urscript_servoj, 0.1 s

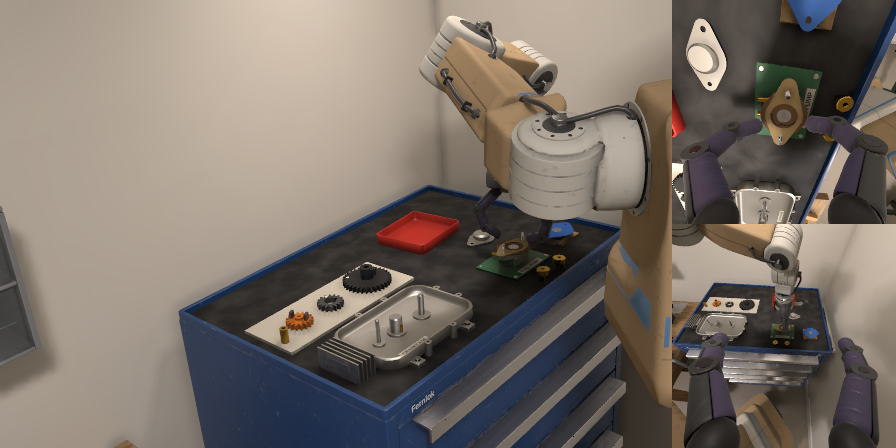R joints 156 9 -106 137 -34 -20 -90, 314 56 324, 57 65 -50, 75 -66 0, 126, tips 0 -74 146, 0 74 147. L joints 106 17 -124 71 -67 23 -158, 480 248 43, 0 0 -100, -53 -85 0, 46, tips 0 32 130, 0 -31 130. Torso joints 588. Base. Camera -777 462 634, 92 6 -39, 3 -99 -10
servoj([2.7287, 0.1642, -1.8474, 2.3891, -0.5991, -0.3568, -1.5701]) # right
rq_move(0) # right
set_thumb([0.000, -0.074, 0.146]) # right
set_index([0.000, 0.074, 0.147]) # right
servoj([1.8548, 0.3006, -2.1619, 1.2376, -1.1712, 0.4072, -2.7577]) # left
rq_move(163) # left
set_thumb([0.000, 0.032, 0.130]) # left
set_index([0.000, -0.031, 0.130]) # left
set_torso([0.588])
set_base([0.000, 0.000, 0.0000])

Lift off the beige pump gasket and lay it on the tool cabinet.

servoj([1.8369, 0.3015, -2.1638, 1.2374, -1.1577, 0.3926, -2.7544]) # left
rq_move(162) # left
set_thumb([0.000, 0.032, 0.131]) # left
set_index([0.000, -0.031, 0.131]) # left
set_base([0.000, 0.000, -0.0001])
